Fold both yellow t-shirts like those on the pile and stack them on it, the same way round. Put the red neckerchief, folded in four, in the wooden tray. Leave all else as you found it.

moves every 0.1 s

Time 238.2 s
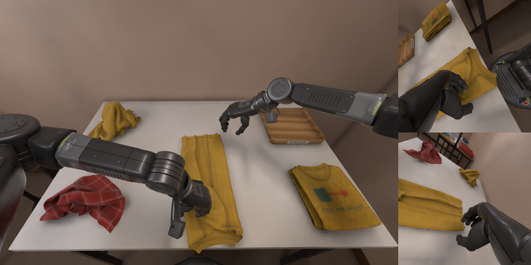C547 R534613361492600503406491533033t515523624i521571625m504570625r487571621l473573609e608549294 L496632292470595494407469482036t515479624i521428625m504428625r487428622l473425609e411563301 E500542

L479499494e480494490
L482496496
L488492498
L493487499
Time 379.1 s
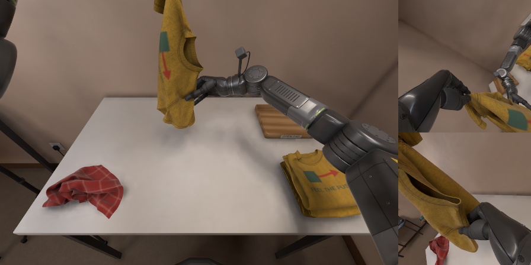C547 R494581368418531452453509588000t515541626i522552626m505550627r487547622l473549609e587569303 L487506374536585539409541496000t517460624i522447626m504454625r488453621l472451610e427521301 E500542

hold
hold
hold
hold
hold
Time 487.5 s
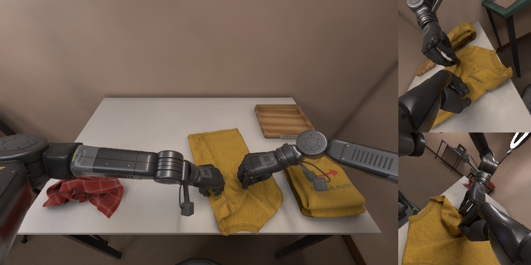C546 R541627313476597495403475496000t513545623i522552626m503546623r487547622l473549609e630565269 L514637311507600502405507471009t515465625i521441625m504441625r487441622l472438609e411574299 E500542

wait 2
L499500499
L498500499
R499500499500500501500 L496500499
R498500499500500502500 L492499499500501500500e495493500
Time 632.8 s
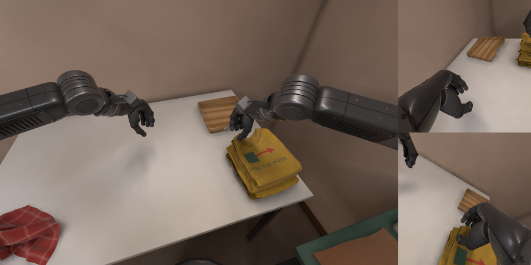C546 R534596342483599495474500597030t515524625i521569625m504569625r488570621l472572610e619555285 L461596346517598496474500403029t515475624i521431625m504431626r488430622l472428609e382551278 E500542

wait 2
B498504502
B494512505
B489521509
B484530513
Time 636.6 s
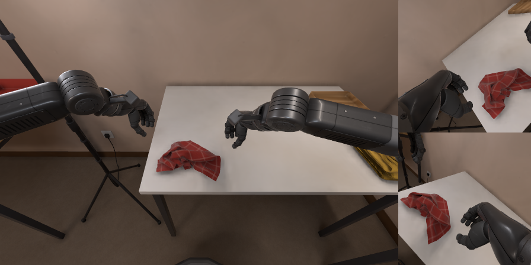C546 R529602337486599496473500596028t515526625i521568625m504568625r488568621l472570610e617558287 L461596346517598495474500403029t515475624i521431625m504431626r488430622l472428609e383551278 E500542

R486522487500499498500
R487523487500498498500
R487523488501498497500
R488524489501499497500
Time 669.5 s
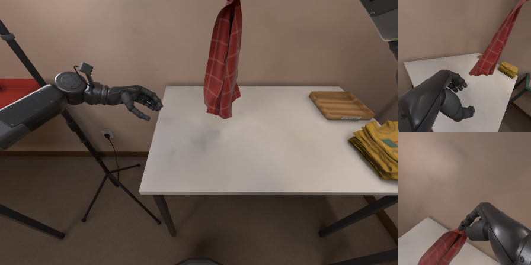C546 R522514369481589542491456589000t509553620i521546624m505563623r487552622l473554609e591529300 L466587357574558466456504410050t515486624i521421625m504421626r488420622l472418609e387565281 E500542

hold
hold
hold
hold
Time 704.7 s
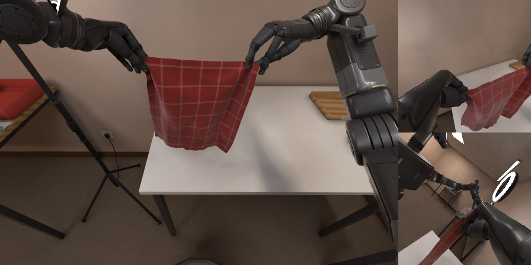C546 R540547348444581482425441470000t509559617i520537620m504567625r487552622l473554609e592561303 L470545349555583511494517402000t515458626i521448626m504452625r488453622l473451609e382534274 E500542

L501495497500499502500
hold
hold
hold
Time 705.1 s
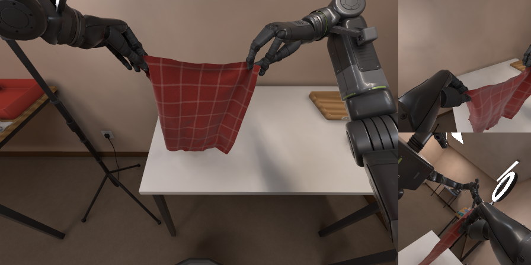C546 R540548348444581483425441470000t509559617i520537620m504567625r487552622l473554609e593562303 L470544349554583512495517402000t515458626i521448626m504452625r488453622l473451609e383533274 E500542

hold
hold
hold
hold
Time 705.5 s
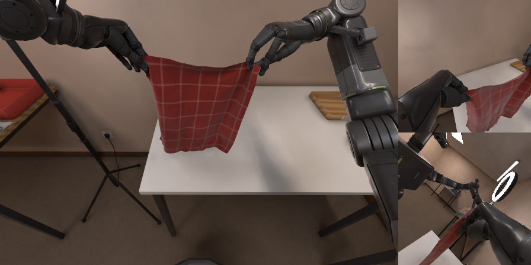C546 R540548348444581483425441470000t509559617i520537620m504567625r487552622l473554609e593562303 L471544349554583512495517402000t515458626i521448626m504452625r488453622l473451609e383533274 E500542

hold
hold
hold
hold
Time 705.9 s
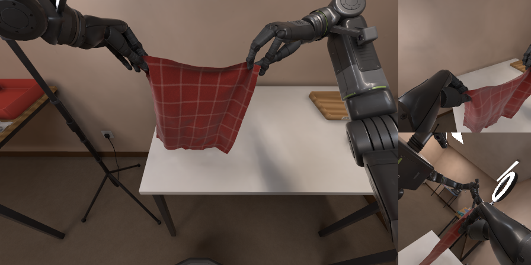C546 R540548348444581483425441470000t509559617i520537620m504567625r487552622l473554609e593562303 L471544349554583512495517402000t515458626i521448626m504452625r488453622l473451609e383533274 E500542

hold
hold
hold
hold
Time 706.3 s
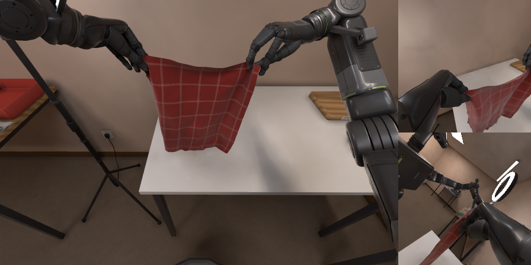C546 R540548348444581483425441470000t509559617i520537620m504567625r487552622l473554609e593562303 L470544349554583512495517402000t515458626i521448626m504452625r488453622l473451609e383533274 E500542

hold
hold
hold
hold
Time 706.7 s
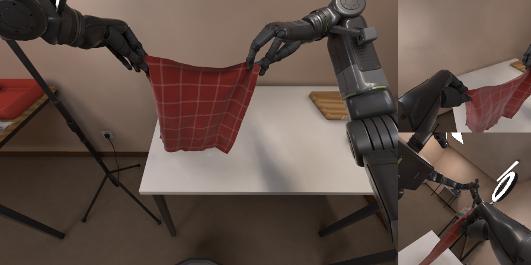C546 R540548348444581483425441470000t509559617i520537620m504567625r487552622l473554609e593562303 L470544349554583512495517402000t515458626i521448626m504452625r488453622l473451609e383533274 E500542

hold
hold
hold
hold
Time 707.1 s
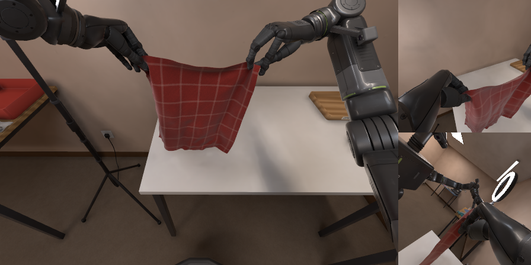C546 R540548348444581483425441470000t509559617i520537620m504567625r487552622l473554609e593562303 L470544349554583512495517402000t515458626i521448626m504452625r488453622l473451609e383533274 E500542

hold
hold
hold
B506495500
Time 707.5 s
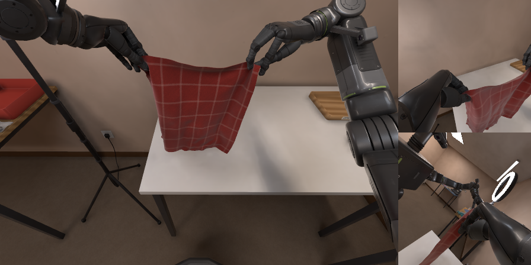C546 R540548348444581483425441470000t509559617i520537620m504567625r487552622l473554609e593562303 L471544349554583512495517402000t515458626i521448626m504452625r488453622l473451609e383533274 E500542

B516487500
B527477500
L506501504 B536468500
R505502505 L506501504 B544462500
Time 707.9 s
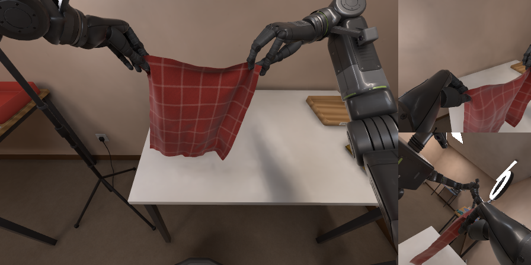C546 R541547349444581483425442470000t509559617i520537620m504567625r487552622l473554609e594562304 L471544350554583512495517402000t515458626i521448626m504452625r488453622l473451609e385533276 E500542

L504500502500500501500 B548459500
Le499497497 B548459500
B545461500
B539466500
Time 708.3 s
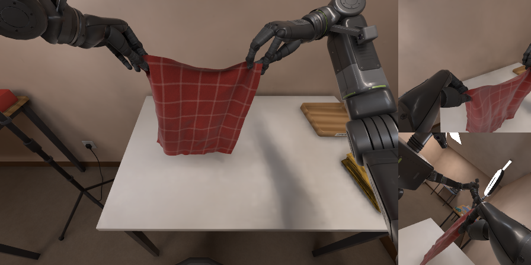C547 R540547348444581482425441470000t509559617i520537620m504567625r487552622l473554609e590561300 L471544349553584512494517402000t515458626i521448626m504452625r488453622l473451609e381532270 E500542

L498497495 B532473500
B521481500
B510491500
hold
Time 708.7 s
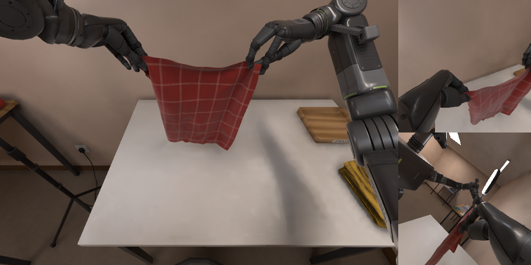C547 R540547347443581482425441470000t509559617i520537620m504567625r487552622l473554609e592562301 L470544348553584511494517402000t515458626i521448626m504452625r488453622l473451609e381532271 E500542

hold
hold
hold
hold
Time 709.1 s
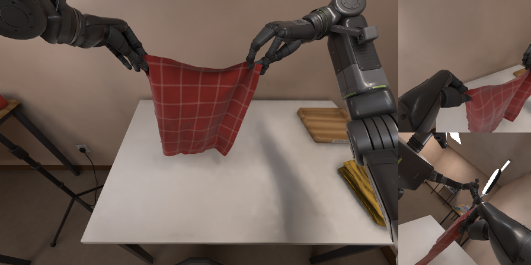C546 R540547348444581483425441470000t509559617i520537620m504567625r487552622l473554609e593562303 L471544349554584512495517402000t515458626i521448626m504452625r488453622l473451609e383532274 E500542

hold
hold
hold
hold
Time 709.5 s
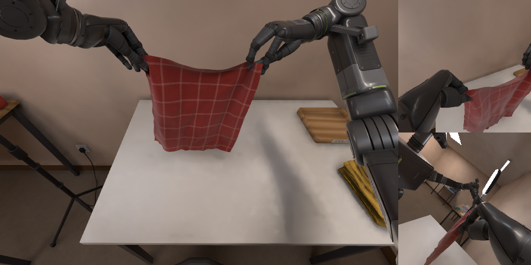C546 R540547348444581483425441470000t509559617i520537620m504567625r487552622l473554609e593562303 L471544349554584512494517402000t515458626i521448626m504452625r488453622l473451609e383532273 E500542

hold
hold
hold
hold
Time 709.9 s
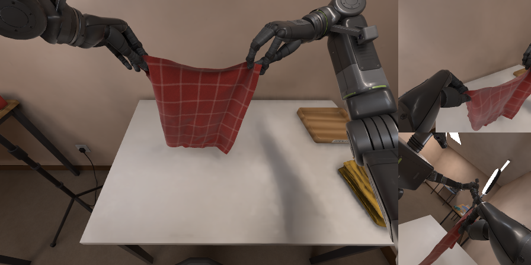C547 R540547348444581483425441470000t509559617i520537620m504567625r487552622l473554609e593562303 L471544349554584512494517402000t515458626i521448626m504452625r488453622l473451609e383532273 E500542

hold
hold
hold
hold
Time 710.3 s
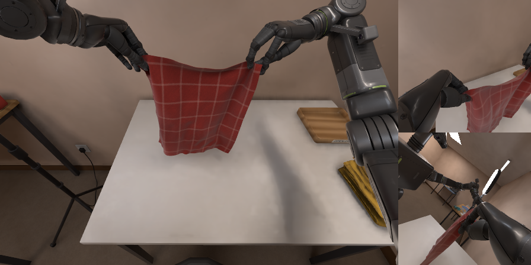C546 R540547348444581483425441470000t509559617i520537620m504567625r487552622l473554609e593562303 L471544349554584512494517402000t515458626i521448626m504452625r488453622l473451609e383532273 E500542

hold
hold
hold
hold
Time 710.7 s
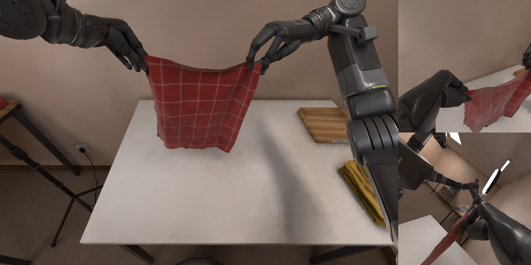C546 R540547348444581483425441470000t509559617i520537620m504567625r487552622l473554609e593562303 L471544349554584512494517402000t515458626i521448626m504452625r488453622l473451609e383532273 E500542

hold
hold
hold
hold
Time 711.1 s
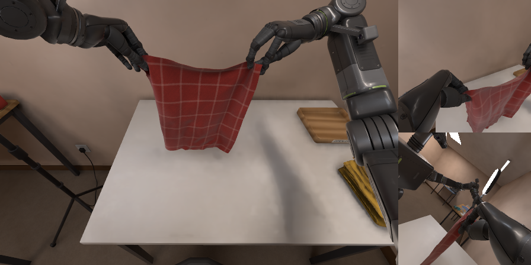C546 R540547348444581483425441470000t509559617i520537620m504567625r487552622l473554609e593562303 L471544349554584512494517402000t515458626i521448626m504452625r488453622l473451609e383532273 E500542

hold
hold
hold
hold
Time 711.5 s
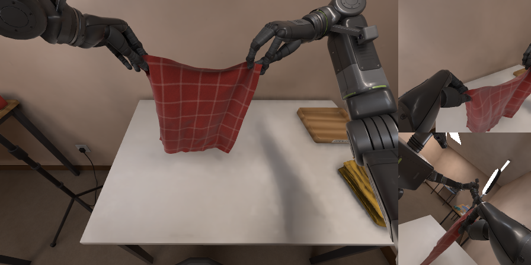C546 R540547348444581483425441470000t509559617i520537620m504567625r487552622l473554609e593562303 L471544349554584512494517402000t515458626i521448626m504452625r488453622l473451609e383532273 E500542

hold
hold
hold
hold
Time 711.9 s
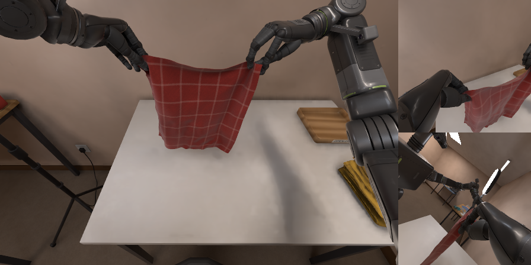C546 R540547348444581483425441470000t509559617i520537620m504567625r487552622l473554609e593562303 L471544349554584512494517402000t515458626i521448626m504452625r488453622l473451609e383532273 E500542

hold
hold
hold
hold
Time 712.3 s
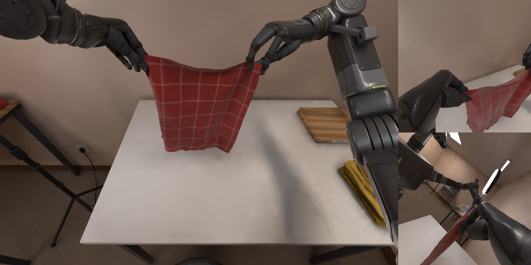C546 R540547348444581483425441470000t509559617i520537620m504567625r487552622l473554609e593562303 L471544349554584512494517402000t515458626i521448626m504452625r488453622l473451609e383532273 E500542

hold
hold
hold
hold
